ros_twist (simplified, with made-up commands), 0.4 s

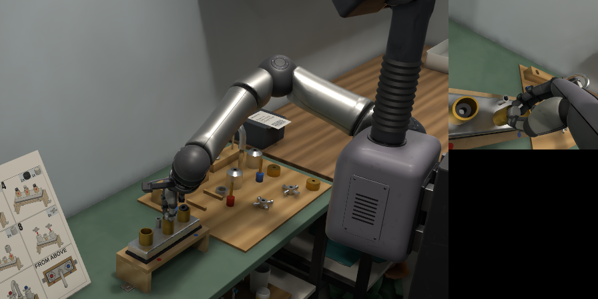R 463 55 135, 4 2 -100, 68 -74 2, 10, tips 13 27 105, 21 51 106, 6 50 105, -8 35 49. Base. Camera -210 1127 928, 41 -79 -45, -87 -49 7

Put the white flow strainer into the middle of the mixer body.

twist: {linear: {x: 0.000, y: 0.000, z: 0.000}, angular: {x: 0.00, y: 0.00, z: 0.00}}
gripper: {position: 0.015}
thumb: {thumb_x: -0.006, thumb_y: -0.031, thumb_z: 0.007}
index: {index_x: 0.005, index_y: 0.024, index_z: 0.005}
middle: {middle_x: 0.000, middle_y: 0.013, middle_z: 0.002}
ring: {ring_x: 0.000, ring_y: 0.000, ring_z: 0.000}
cmd_vel: {linear: {x: 0.000, y: 0.000}, angular: {z: 0.000}}
